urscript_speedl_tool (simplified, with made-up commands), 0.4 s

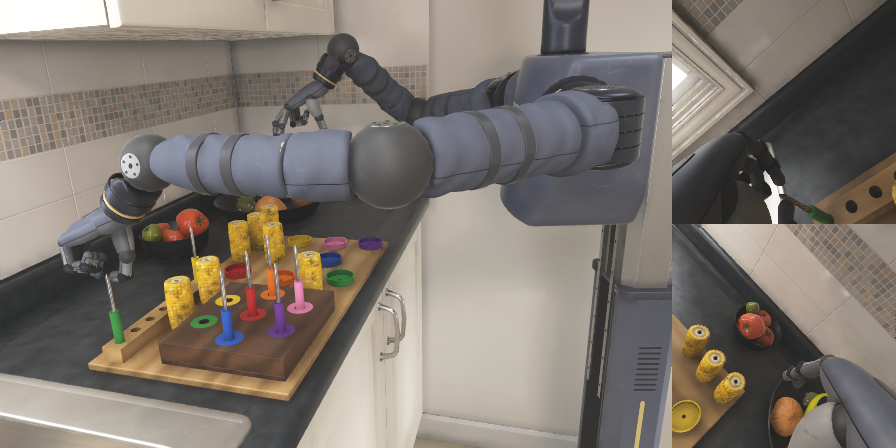R -89 191 1266, 0 100 0, -100 0 8, 96, tips 15 -12 123, 23 106 124, 6 106 125, -10 40 66, -21 39 60. L -356 304 722, -10 100 3, 95 10 -31, 6, tips 17 -32 106, 18 -62 108, 6 -43 74, -10 -40 66, -21 -39 60. Base. Camera 437, -2 31 95, 100 6 0

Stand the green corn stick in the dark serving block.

right: speedl(in_tool([0.000, 0.000, 0.000, 0.00, 0.00, 0.00]), a=5)
right: rq_move(0)
right: set_thumb([0.000, 0.000, 0.000])
right: set_index([0.000, 0.000, 0.000])
right: set_middle([0.000, 0.000, 0.000])
right: set_ring([0.000, 0.000, 0.000])
right: set_little([0.000, 0.000, 0.000])
left: speedl(in_tool([0.000, 0.005, 0.031, 0.00, 0.00, 0.00]), a=5)
left: rq_move(238)
left: set_thumb([0.000, 0.000, 0.000])
left: set_index([0.000, 0.000, 0.000])
left: set_middle([0.000, 0.000, 0.000])
left: set_ring([0.000, 0.000, 0.000])
left: set_little([0.000, 0.000, 0.000])
set_base([0.000, 0.000, 0.000])
